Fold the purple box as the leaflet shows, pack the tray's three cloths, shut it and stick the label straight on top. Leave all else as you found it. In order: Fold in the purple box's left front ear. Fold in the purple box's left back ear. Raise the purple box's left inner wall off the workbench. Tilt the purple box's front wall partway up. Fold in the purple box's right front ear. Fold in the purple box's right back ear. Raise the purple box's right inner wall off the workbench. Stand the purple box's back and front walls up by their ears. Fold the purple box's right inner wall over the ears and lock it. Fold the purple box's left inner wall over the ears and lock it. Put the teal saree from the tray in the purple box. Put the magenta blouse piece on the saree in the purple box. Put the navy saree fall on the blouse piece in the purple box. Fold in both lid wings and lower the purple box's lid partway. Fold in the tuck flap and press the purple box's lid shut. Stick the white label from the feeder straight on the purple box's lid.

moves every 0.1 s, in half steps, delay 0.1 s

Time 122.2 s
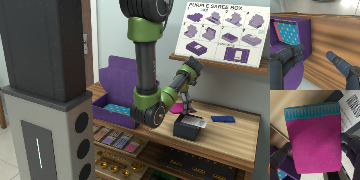C524 R554647528501600498546498411097t500444645i512559647m488559646e512611446 L423646578552585492427549548045t500532646i512470647m488469647e409611491

R358506512507462495500
R360508521507462495500
R362508530507464495500
R365510543509464496500
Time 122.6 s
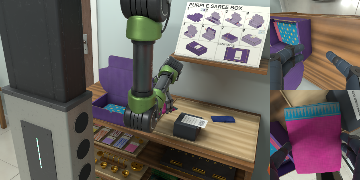C524 R531648531505600502564498423097t500444645i512559647m488559646e507611439 L423646578552585492427549548045t500532646i512470647m488469647e409611491

R369510552509466496500
R373510561509468496500
R376508568509470496500
R377506572509474498500t500531498m500477500
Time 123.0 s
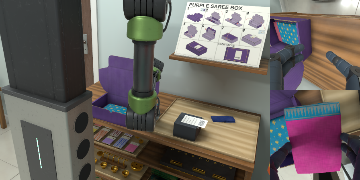C524 R510650539508599507577498437097t500444645i512559647m488559646e507611440 L423646578552585492427549548045t500532646i512470647m488469647e409611491

R378504575509476498500
R377502572509476498500
R382500565509478498500
R414498546506484499500
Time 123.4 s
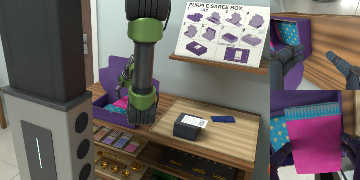C524 R491651551509599512586499448097t500444645i512559647m488559646e506610450 L423646579552585492427549548045t500532646i512470647m488469647e409611491

R451496526
hold
R496498501
hold
